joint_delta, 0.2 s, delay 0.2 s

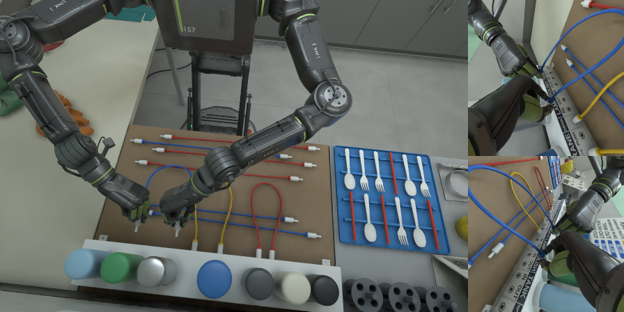R joints 93 40 -106 85 107 -26 -70, 626 -119 127, 62 1 -79, -2 100 0, 0, tips 15 40 123, 17 63 127, 7 45 63, -10 43 56, -21 38 54. L joints 80 24 -85 81 73 -38 -43, 625 -9 129, 62 0 -79, 0 100 0, 0, tips 15 -36 124, 15 -59 127, 7 -44 66, -9 -40 59, -20 -38 54. Torso joints 459. Base. Camera 720 124 810, -40 -1 -92, -10 99 3

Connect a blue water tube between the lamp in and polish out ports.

R443473517439527518431500t503520491i502479493m500500500r500499500l500500500 L462478497437514537442500t503474489i505526489m500500500r500500500l501500500 T499
